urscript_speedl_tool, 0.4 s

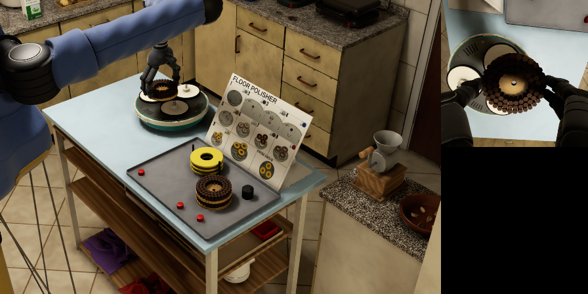R -225 1197 2089, -1 100 -1, -74 -1 -68, 117, tips 0 -72 177, 15 67 178, -15 68 178. Base. Camera 1393, 0 58 81, 100 -1 0

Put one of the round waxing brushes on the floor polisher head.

speedl(in_tool([-0.201, -0.067, 0.003, 0.00, 0.00, -0.21]), a=5)
rq_move(83)
set_thumb([0.000, 0.000, 0.000])
set_index([0.000, 0.000, 0.000])
set_middle([0.000, 0.000, 0.000])
set_base([0.000, 0.000, 0.000])
